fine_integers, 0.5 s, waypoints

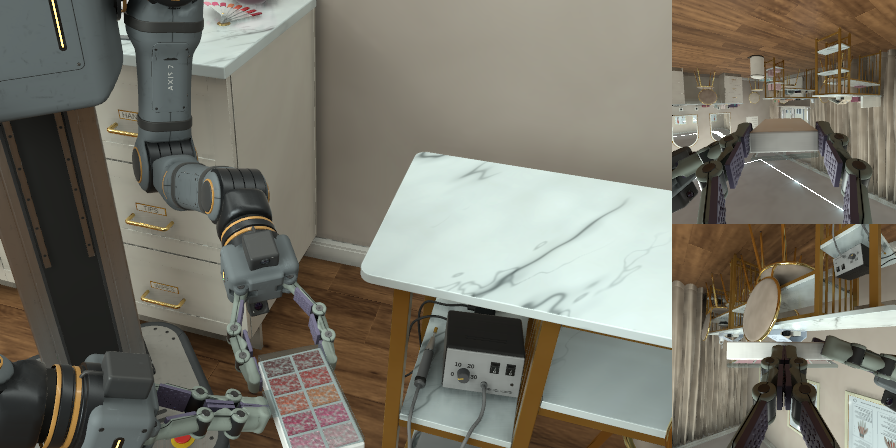R 655 105 405, 11 90 -42, -99 11 -1, 0. L 604 168 391, 94 -11 -32, 11 99 0, 64. Camera 1045 -8 881, -74 38 -56, 45 89 1
65515,10532,40476,-14195,15860,9002,0,60395,16802,39147,1035,18905,-798,6398

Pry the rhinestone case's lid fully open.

65810,13166,44455,-14189,15862,8991,16,60401,16801,39164,1042,18888,-799,5248
